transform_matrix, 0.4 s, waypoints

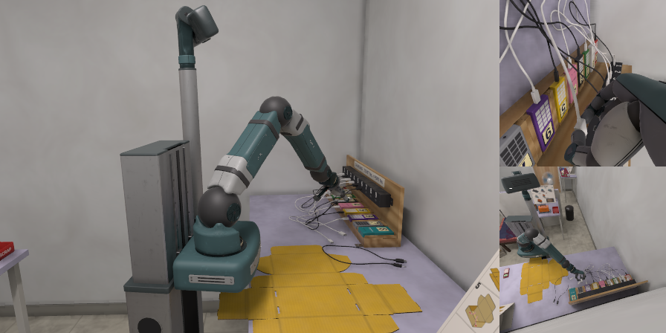R 470 566 148, 73 14 -67, -17 99 2, 5, tips 18 33 107, 18 60 108, 7 45 62. Base. Camera 264 -845 580, -14 97 -20, 99 14 -3
matrix: -0.665 -0.171 0.727 0.470 -0.100 0.985 0.140 0.566 -0.741 0.020 -0.672 0.148; gripper: 0.005; thumb: 0.018 0.033 0.107; index: 0.018 0.060 0.108; middle: 0.007 0.045 0.062
base: 0.000 0.000 0.000

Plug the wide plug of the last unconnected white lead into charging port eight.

matrix: -0.664 -0.162 0.730 0.503 -0.090 0.986 0.137 0.607 -0.742 0.025 -0.670 0.188; gripper: 0.000; thumb: 0.020 0.052 0.096; index: 0.022 0.042 0.096
